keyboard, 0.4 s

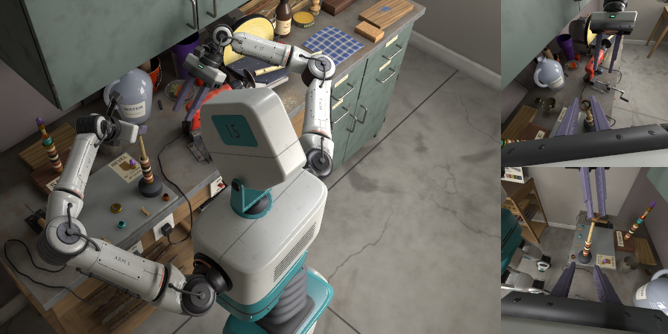R -178 1179 1160, -46 75 -48, -73 0 69, 44. L -297 1137 1054, 23 71 67, 95 0 -32, 26. Base. Camera 1436, 2 78 63, 100 -2 0

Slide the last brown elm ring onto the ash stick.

L> f43 s1 x26
